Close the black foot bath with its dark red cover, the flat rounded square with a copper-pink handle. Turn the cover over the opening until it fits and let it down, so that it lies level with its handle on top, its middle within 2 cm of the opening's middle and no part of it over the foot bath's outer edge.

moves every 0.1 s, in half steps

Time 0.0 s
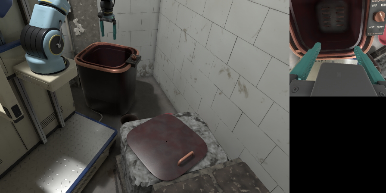C540 R447629553500600501590500455080e432510487

R500504503
hold
R506504489
R514506469499502501500
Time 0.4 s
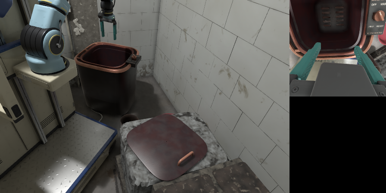C540 R448629551500600501590500455080e433509487

R527508445497504500500
R537512424497506500500
R542512409499506501500
R545512404497506503500
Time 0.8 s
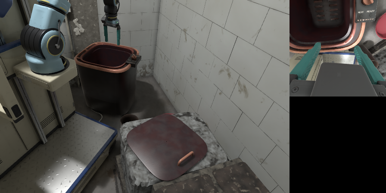C540 R456630534499600500588501452080e436504479

R547510402496508501500
R547510402496508501500
R547512402497506500500
R547512402497506500500
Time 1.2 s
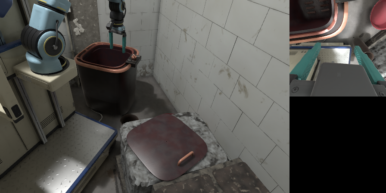C540 R466633513499600498585500447080e441499469

R547510402496508501500
R547510402496508501500
R545510404497506503500
R547510402497506503500
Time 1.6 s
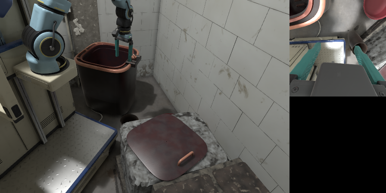C540 R475634494497600497582501443080e447496459

R545510404496506501500
R547512402497506500500
R547510402497508500500
R547510402496508501493
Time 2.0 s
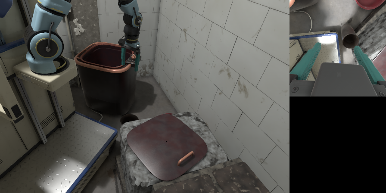C540 R486636472496600495579500439080e452495449

R545510404496506501500
R545512404497506503488
R545512404499508501500
R547512405497508500494
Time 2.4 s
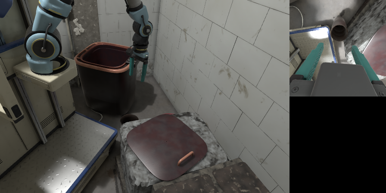C540 R497638448494600494575501434063e459496439

R547512405496506501500
R547512402496506501494
R547512402497506500500
R545514404499506501495
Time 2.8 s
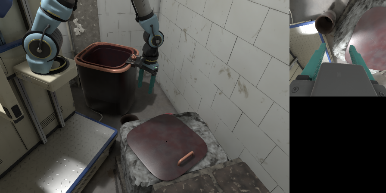C540 R507640427492599492573500431051e466499429

R545514404497508503500
R547514402496508501494
R547516405497506500500
R547518405497506500495
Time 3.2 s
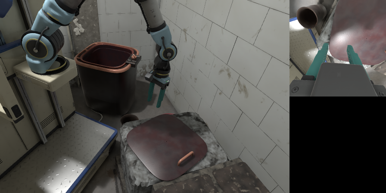C540 R516643408491599492569500428044e473504418

R545518404499506501500
R547518405499506501494
R545520404496508501500
R547522405496508501500
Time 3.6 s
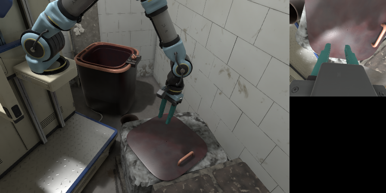C540 R527647384488599490565500424033e480512407

R547524405497506500500
R545528407497506500500
R540530415499506501500
R535532425499506501500
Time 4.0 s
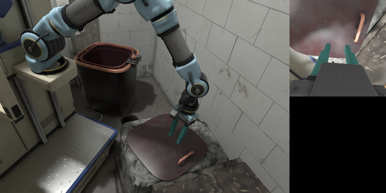C540 R536653364486599490561501421033e487523396

R530530436
R524528450497502500500
R518524465
R511520477
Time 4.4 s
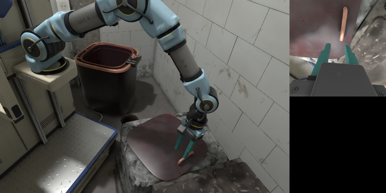C540 R541658354485598490560500420033e491532390

R506512489
R503506497
hold
hold
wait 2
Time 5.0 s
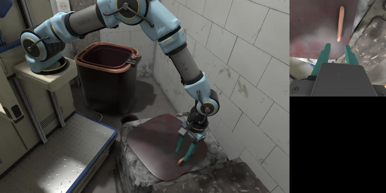C540 R542659353486598489560500420033e491534389

R499500504
hold
hold
R499504501
